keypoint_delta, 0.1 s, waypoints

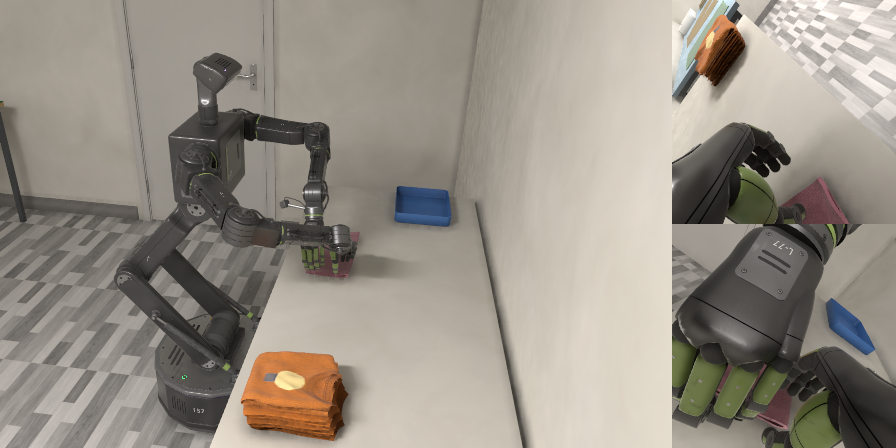R 44 991 1579, -1 99 16, 18 -15 97, 45, tips 15 17 124, 21 76 125, 4 77 125, -13 77 122, -28 79 109. L -40 992 1593, 16 98 7, 16 -10 98, 44, tips 15 -17 124, 21 -77 125, 4 -77 125, -13 -77 121, -28 -79 109. Base. Camera 1827, 2 47 88, 100 -4 0

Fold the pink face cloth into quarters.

R501509500499501496501500504t500501500m500499500r500499500l500499500 L501509501501500504500501495t500500500i500501500m500501500r500501500l500501500 B499500500
